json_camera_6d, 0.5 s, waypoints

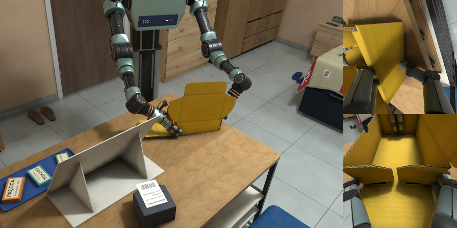R 8 48 1594, 70 40 59, 35 53 -77, 126, tips 0 -91 136, 12 76 144, -12 73 146. L 217 27 1671, -59 80 14, 74 46 48, 4, tips 0 7 139, 12 -16 144, -12 -14 145. Base. Camera 955, 7 -83 -56
{"right": {"position": [0.008, 0.048, 1.594], "rotation": [0.619, -0.750, -0.232, 0.349, 0.528, -0.774], "gripper": 0.126, "thumb": [0.000, -0.091, 0.136], "index": [0.012, 0.076, 0.144], "middle": [-0.012, 0.073, 0.146]}, "left": {"position": [0.217, 0.027, 1.671], "rotation": [-0.320, -0.386, 0.865, 0.744, 0.463, 0.482], "gripper": 0.004, "thumb": [0.000, 0.007, 0.139], "index": [0.012, -0.016, 0.144], "middle": [-0.012, -0.014, 0.145]}, "base": [0.000, 0.000, 0.000]}

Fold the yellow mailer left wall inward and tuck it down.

{"right": {"position": [0.008, 0.056, 1.597], "rotation": [0.623, -0.747, -0.232, 0.349, 0.531, -0.772], "gripper": 0.126, "thumb": [0.000, -0.076, 0.144], "index": [0.012, 0.065, 0.148], "middle": [-0.012, 0.064, 0.149]}, "left": {"position": [0.212, 0.039, 1.683], "rotation": [-0.319, -0.394, 0.862, 0.716, 0.495, 0.492], "gripper": 0.000, "thumb": [0.000, -0.013, 0.129], "index": [0.012, 0.009, 0.134], "middle": [-0.012, 0.012, 0.134]}, "base": [0.000, 0.000, 0.000]}
